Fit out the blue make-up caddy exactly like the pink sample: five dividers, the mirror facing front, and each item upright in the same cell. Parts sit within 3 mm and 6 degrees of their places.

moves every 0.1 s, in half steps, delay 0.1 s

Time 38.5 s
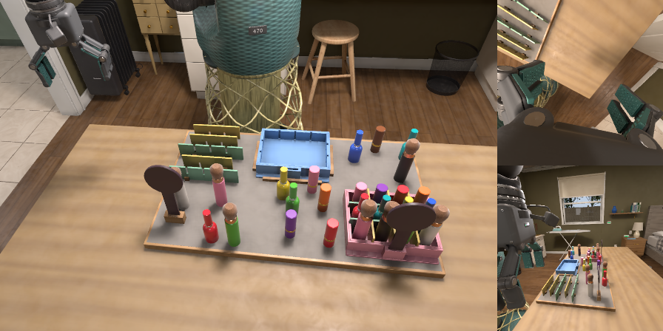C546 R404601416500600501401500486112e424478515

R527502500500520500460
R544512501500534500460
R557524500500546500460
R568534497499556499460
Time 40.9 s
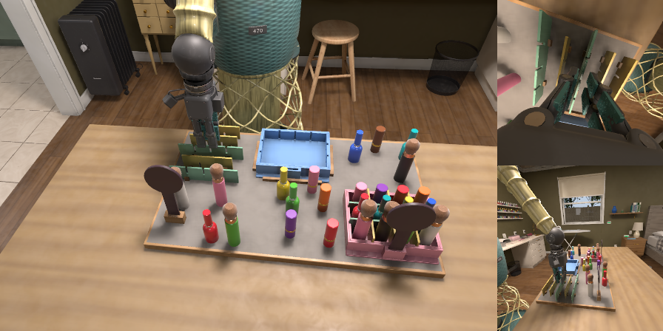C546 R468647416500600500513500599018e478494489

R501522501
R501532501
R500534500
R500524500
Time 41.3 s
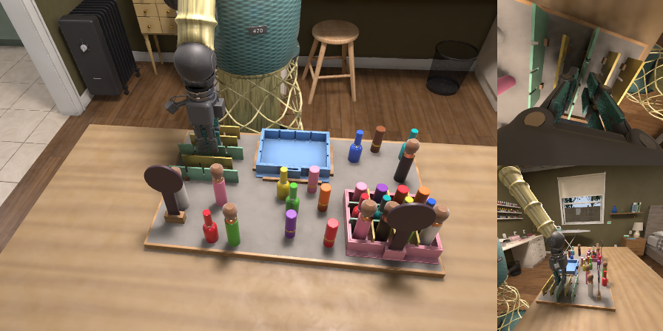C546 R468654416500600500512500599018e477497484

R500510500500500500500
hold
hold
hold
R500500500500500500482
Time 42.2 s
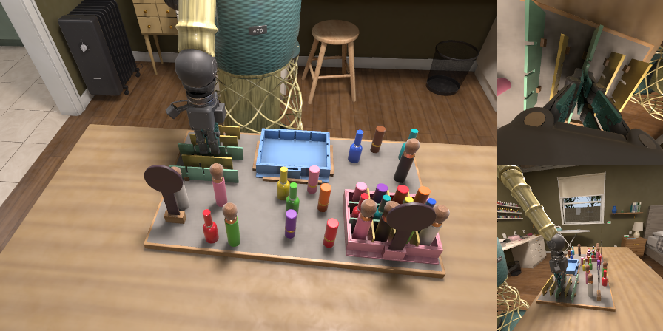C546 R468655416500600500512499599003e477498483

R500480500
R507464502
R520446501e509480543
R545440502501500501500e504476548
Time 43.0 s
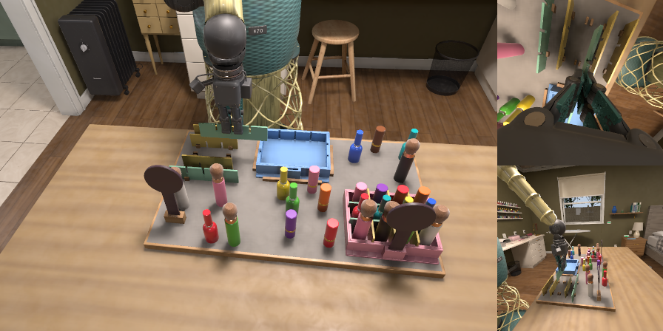C546 R487638418498600501512499599003e479491496

R613484505501500501500e493504493
R613492505501500501500e491508478
R606500503501500501500e503514473
R586512505e507518469
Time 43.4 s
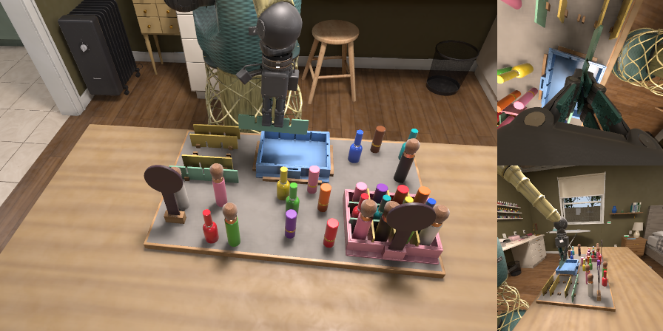C546 R514635419494600501513499599003e479492494

R559528505500500500500e510522469
R531534501e512520475
R511532500e512514481
R500522500
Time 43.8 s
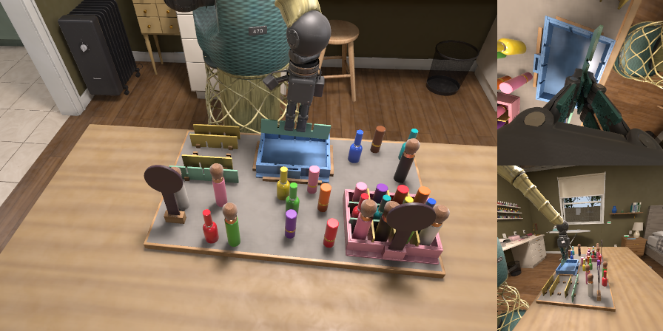C546 R523642420494600501513499599003e482496488

R499510501
hold
hold
R500500500
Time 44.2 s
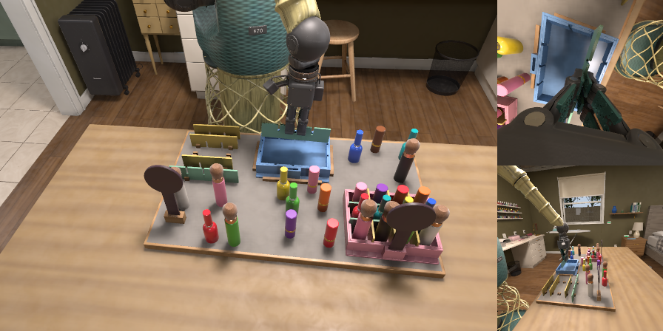C546 R523643420494600501513499599003e483497488

hold
hold
R500504500
R499510501
R500512500
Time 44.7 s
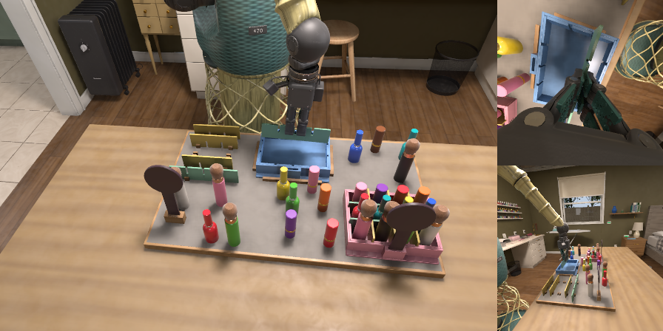C546 R523644420494600501513499599003e483497487

R501510499500498500500
R503508500
R504508502
R503508500
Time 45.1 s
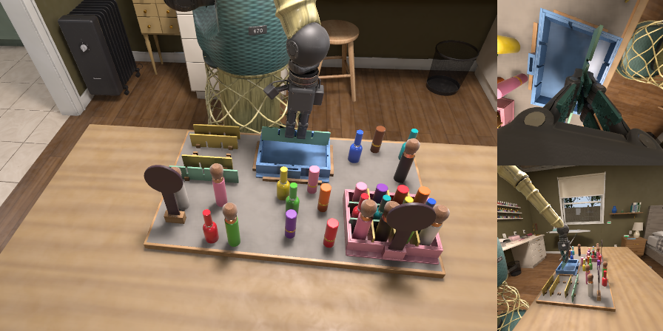C546 R523646420494600501512499599003e484498486

R500508500499500496500
R497514500499500493500
R496520501499500490500
R497522500
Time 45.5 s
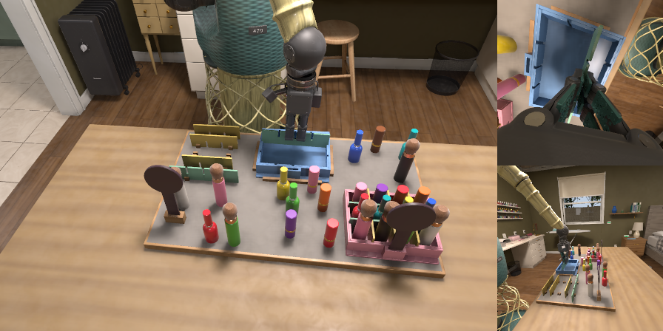C546 R523649420498600501512499599003e483499485

R500522500
R500516500
R500510500
hold
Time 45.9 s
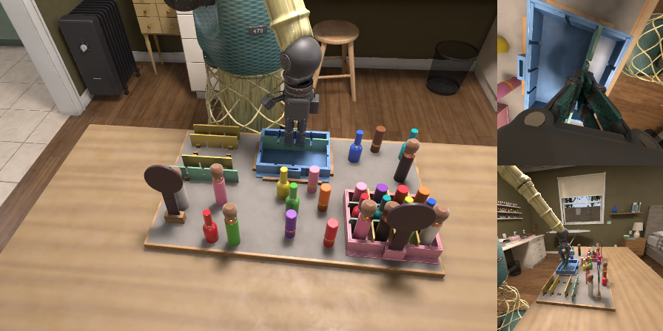C546 R523653420499600501512499599003e482501481

R500502500
hold
hold
R500502500500500500512
hold
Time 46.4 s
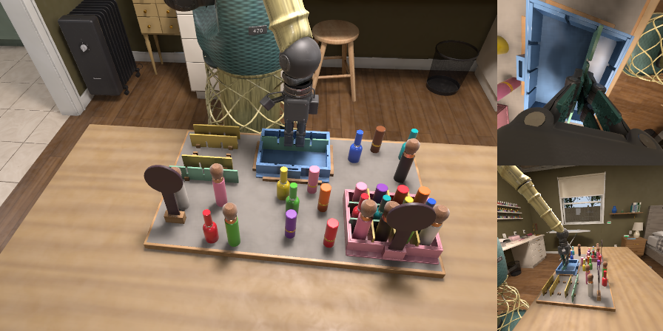C546 R522653420500600501512499599003e482501481

hold
hold
R501492501
R501480501
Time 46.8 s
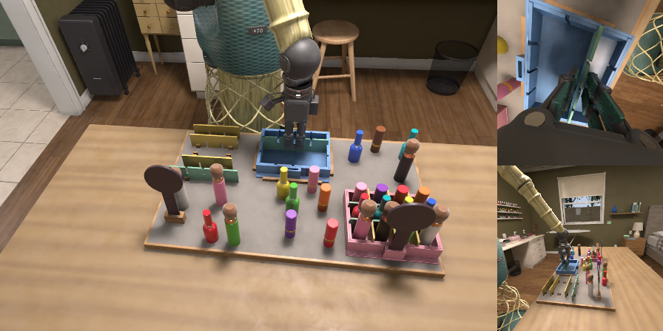C546 R523653420500600501512499599018e482501481

R497464500500496500500e477482513
R492448497500488500500
R482446492500472500500
R469454487500452500500
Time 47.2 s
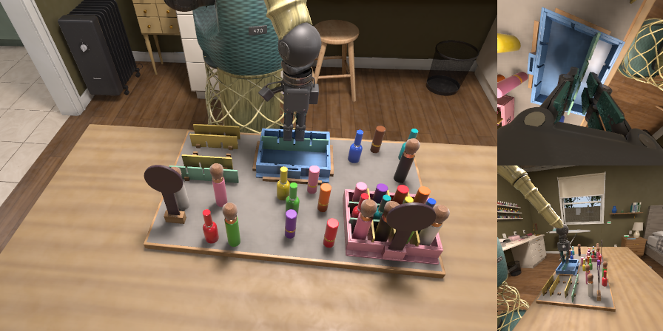C546 R521643419500600500501500600018e474496484

R461466484500438500500
R458476481500434500500e408498473
R457484483500432500500
R457488483500432500500
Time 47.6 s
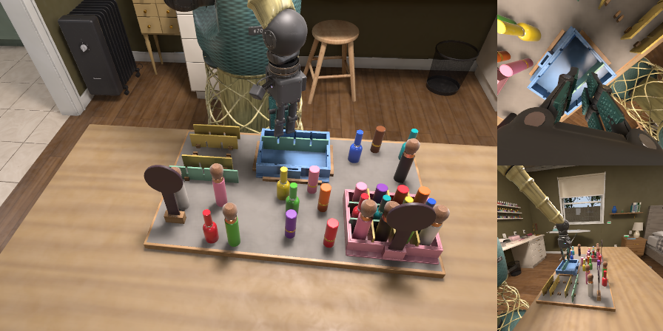C546 R512637415500600500453500588018e455495479

R458492484501432501500
R460494483501432501500e415518469
R458496484500432500500e411522471
R458498484500432500500e413524474
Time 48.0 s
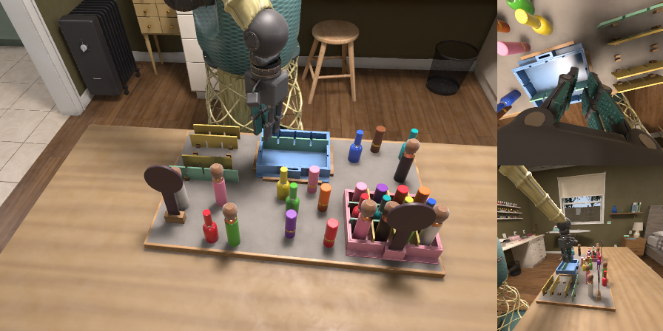C546 R502636411500600500415500553018e436499473

R457498483500432500500e416528476
R458498484500432500500e417530478
R458500484500432500500e420534478
R458500484500432500500e423536481
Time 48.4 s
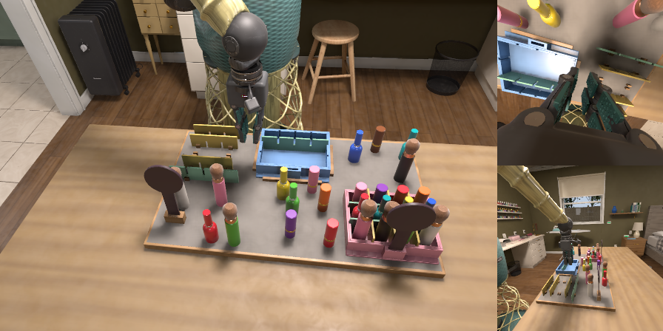C546 R494635408500600500400500509018e422504469

R458502484500432500500e424538483
R455502484500432500500e426540484
R455504484499430501500e428542487
R457506485499430501500e433544489
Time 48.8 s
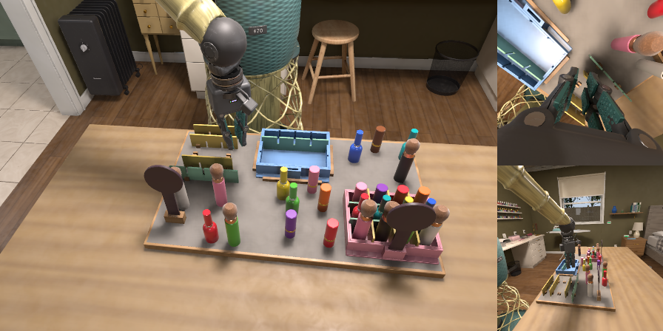C546 R484636404500600500409501458018e404512465

R460506483500432500500e438544489
R457508483501432501500e441544492
R457512483500432500500e444546492
R458518484500432500500e447546492
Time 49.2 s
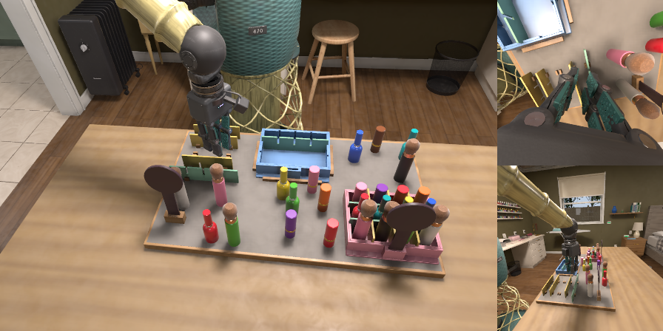C546 R473638399500600500449501414018e387525462

R461524484500438500500e455544492
R467532487500448500500e466540490
R479534492499464501500e479532489
R492532497499482501500e495520488
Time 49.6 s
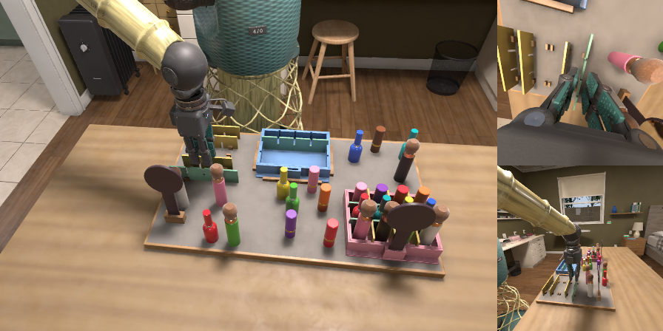C546 R466644396500600500486500401018e379533460

R500522500
hold
hold
R500500500
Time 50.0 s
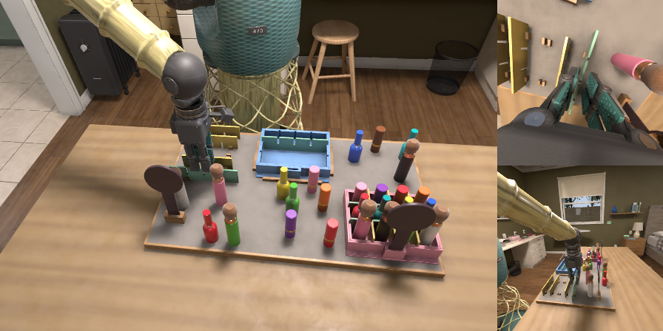C546 R466647396500600500488500401018e379534459

hold
R500508500
R499520501
R499530501500502500500
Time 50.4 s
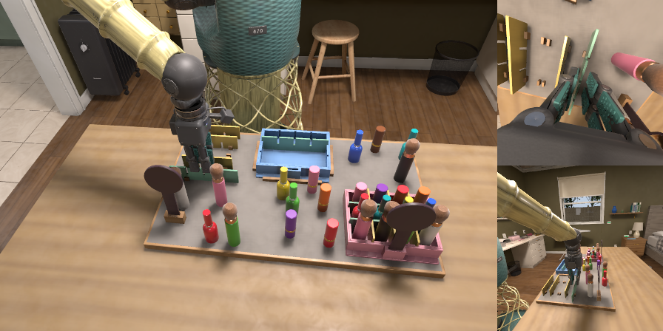C546 R465649396500600500488500401018e379535459

R500532500
R501522499
R501510499
hold
